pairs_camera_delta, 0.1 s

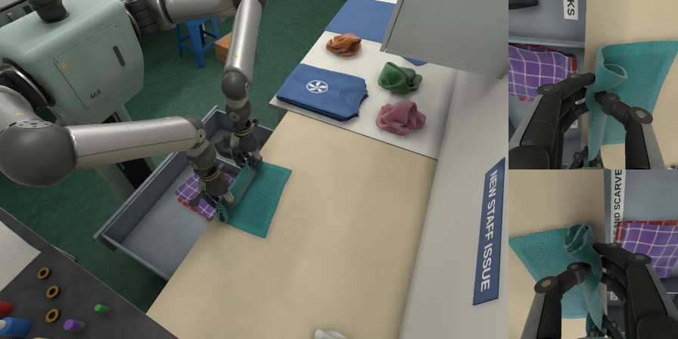R -102 102 865, 14 60 79, -86 -33 40, 7, tips 0 -10 143, 23 8 145, 0 15 147, -23 8 145. L -20 -25 953, 10 63 77, 87 32 -38, 7, tips 0 10 142, 23 -6 145, 0 -14 147, -23 -8 145. Base. Camera 1592, -4 -59 -81

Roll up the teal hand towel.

R: position x=+4 y=+2 z=-3 rotation rx=+2.7 ry=-4.3 rz=+2.3 grip=-7 thumb thumb_x=+0 thumb_y=+18 thumb_z=-10 index index_x=+0 index_y=-8 index_z=-3 middle middle_x=+0 middle_y=-15 middle_z=-6 ring ring_x=+0 ring_y=-8 ring_z=-3 | L: position x=+5 y=+0 z=-2 rotation rx=+2.7 ry=-4.0 rz=+2.7 grip=-7 thumb thumb_x=+0 thumb_y=-17 thumb_z=-10 index index_x=+0 index_y=+8 index_z=-4 middle middle_x=+0 middle_y=+16 middle_z=-6 ring ring_x=+0 ring_y=+9 ring_z=-4 | base forward=+0 left=+0 turn_left=+0.0
